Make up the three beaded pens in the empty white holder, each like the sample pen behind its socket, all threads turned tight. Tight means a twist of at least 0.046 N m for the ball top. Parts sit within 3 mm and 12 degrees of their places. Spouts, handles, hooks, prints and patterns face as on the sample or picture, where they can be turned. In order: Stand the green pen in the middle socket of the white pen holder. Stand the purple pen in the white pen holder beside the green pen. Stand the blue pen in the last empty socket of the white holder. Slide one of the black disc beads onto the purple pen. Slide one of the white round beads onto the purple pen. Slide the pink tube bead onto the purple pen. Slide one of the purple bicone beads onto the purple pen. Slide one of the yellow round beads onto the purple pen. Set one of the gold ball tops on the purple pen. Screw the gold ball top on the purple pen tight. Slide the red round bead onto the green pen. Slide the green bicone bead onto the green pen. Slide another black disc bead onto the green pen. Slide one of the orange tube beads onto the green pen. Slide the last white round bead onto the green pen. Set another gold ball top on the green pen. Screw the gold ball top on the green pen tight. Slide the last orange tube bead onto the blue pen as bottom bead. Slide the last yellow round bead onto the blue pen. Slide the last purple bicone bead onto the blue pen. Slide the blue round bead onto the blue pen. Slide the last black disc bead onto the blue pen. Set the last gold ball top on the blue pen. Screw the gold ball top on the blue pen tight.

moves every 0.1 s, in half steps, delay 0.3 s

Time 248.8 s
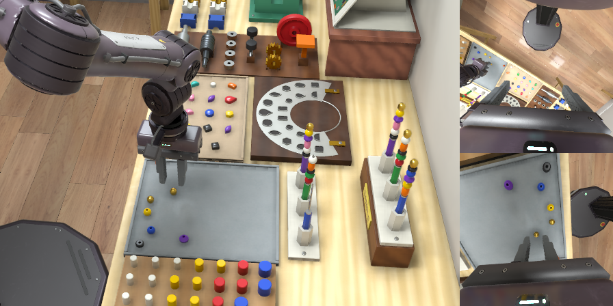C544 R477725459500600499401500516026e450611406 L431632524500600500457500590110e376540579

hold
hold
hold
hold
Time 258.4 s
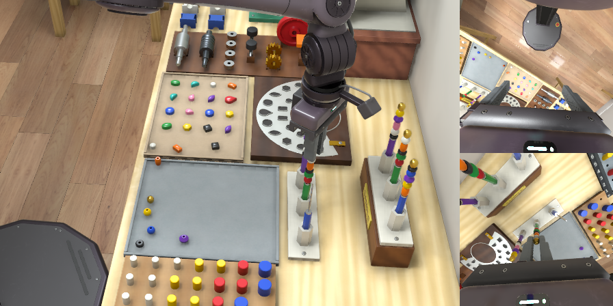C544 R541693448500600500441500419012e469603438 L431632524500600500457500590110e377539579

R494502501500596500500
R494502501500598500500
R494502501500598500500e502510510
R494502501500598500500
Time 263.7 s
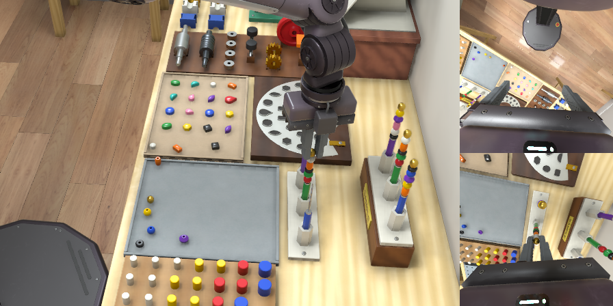C544 R541693448500600500598500521012e468599438 L431632524500600500457500590110e376540579

R494496499500606500500
R494498499500608500500
R494498501500608500500
R494498501500606500500
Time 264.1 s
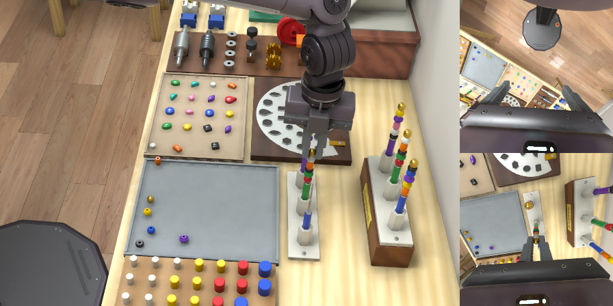C544 R541693448500600500594500466012e469602438 L431632524500600500457500590110e376540579

R494498501500606500500
R494498501500608500500
R496496501500608500500e505508513
R494496501500608500500
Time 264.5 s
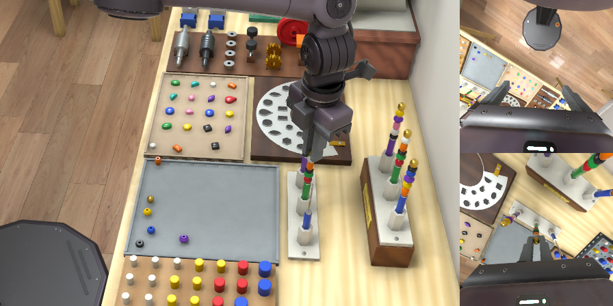C544 R541693448500600500538500408012e469606438 L431632524500600500457500590110e376540579

R495496503500606498500e502504510
R494498501500606498500e502500510 Le507496496
R496500501500608500500e505500511
R496498501500606500500 Le501506496
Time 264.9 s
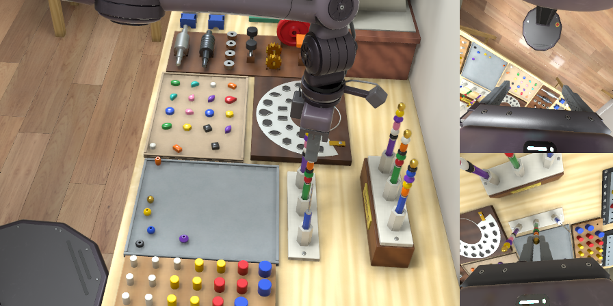C544 R541693448500600500458500409012e469607438 L431632524500600500457500590110e376539579

R494496501500608500500
R494498501500608500500
R496500501500608500500e504506509
R496496501500608500500e502496508 Le503502497
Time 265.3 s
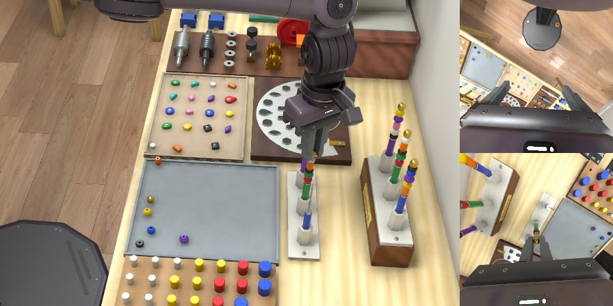C544 R541693448500600500405500470012e469606438 L431632524500600500457500590110e376539579

R494496501500606498500
R494498501500608498500e503502505
R494500499500608500500e503500512 Le507502496
R496498501500606500500
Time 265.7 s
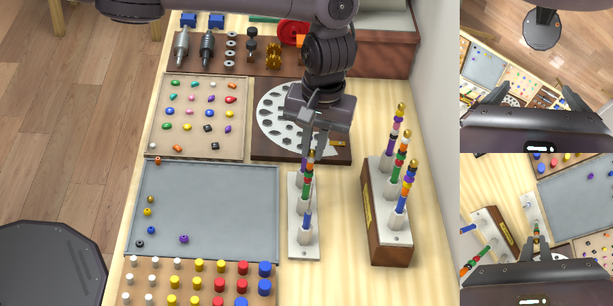C544 R541693448500600500413500550012e469607438 L431632524500600500457500590110e376539579

R496496501500606500500e503508514
R494496501500608500500e503502512
R494496501500608500500e504500509
R494496501500608500511
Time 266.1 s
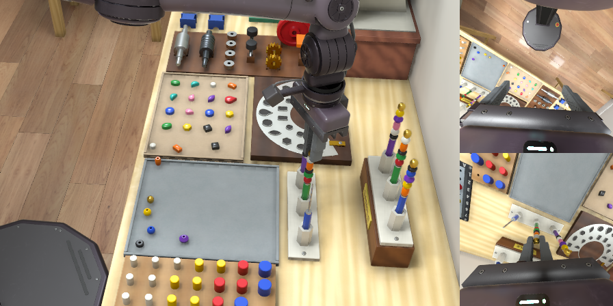C544 R541693448500600500478500597012e469607438 L431632524500600500457500590110e376540579

R494496501500608500500e505506511
R494498501500592500500
R494498501500514498500
R494498501500434498500
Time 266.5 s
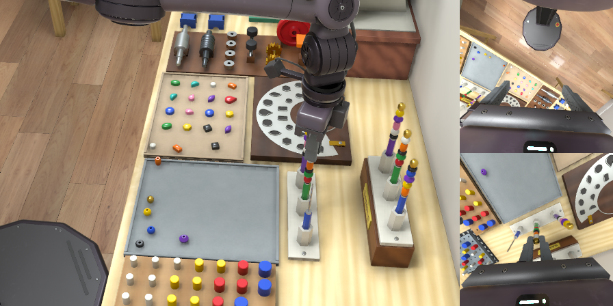C544 R541693447500600500557500582012e469607438 L431632524500600500457500590110e376540579

R494496501500400500500
R494496501500392500500
R494498501500392500500
R496498501500392500500e505484513
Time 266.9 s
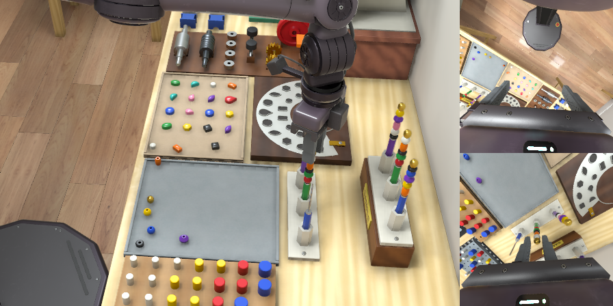C544 R541693448500600500523500597023e469606438 L431632524500600500457500590110e376540579

R494498501500392500500
R494496501500394500500
R494498501500394500500e503502512
R496496501500392500500
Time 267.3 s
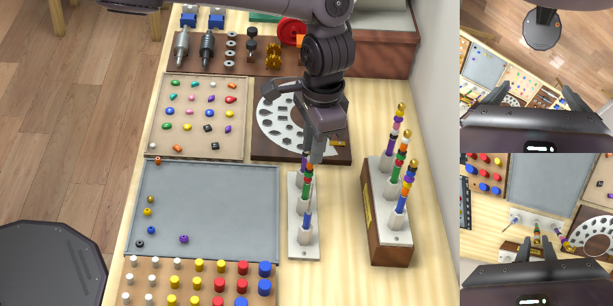C544 R541693448500600500443500582023e469602438 L431632524500600500457500590110e376539579

R494498501500392500500e504506509
R496496501500392498500
R494498499500394500500e504504507
R494498501500394500500e504510509
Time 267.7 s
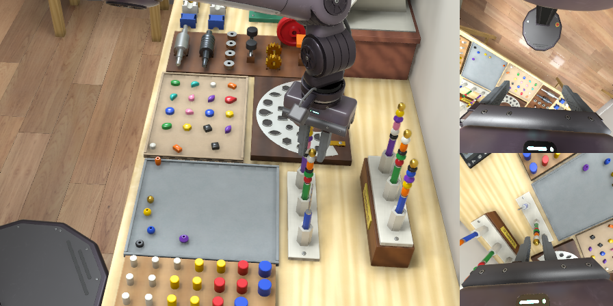C544 R541693448500600500403500524023e469601438 L431632524500600500457500590110e376540579

R496498501500392500500
R496498501500392500500e505506511
R494496501500394498500
R494496499500394498500e499506506
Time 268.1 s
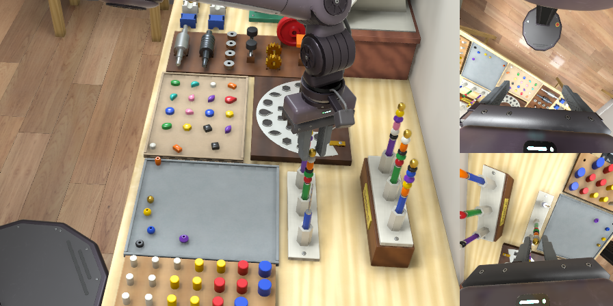C544 R541693448500600500417500445023e469601439 L431632524500600500457500590110e376539579

R496496501500392500500
R494500501500392500500e504508509
R496496501500392500500
R496498499500394500500e506508507
